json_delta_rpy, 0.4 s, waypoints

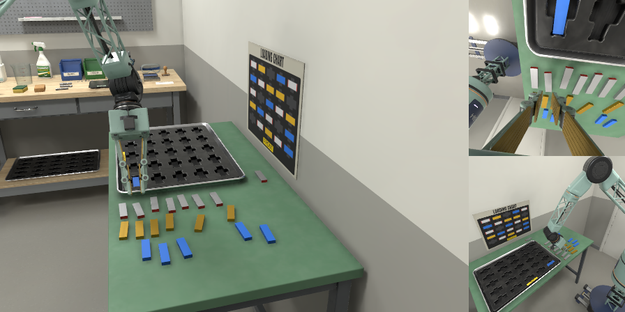R 547 324 83, -1 -57 -82, 100 -2 0, 26. Base. Camera 534 -812 651, 26 88 -39, 96 -28 0

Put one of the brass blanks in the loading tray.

{"arm": {"position": {"x": -2.5, "y": -105.2, "z": -13.8}, "rotation": {"roll": -0.4, "pitch": 0.2, "yaw": -1.1}}, "base": {"forward": 0.1, "left": 0.0, "turn_left": 0.0}}
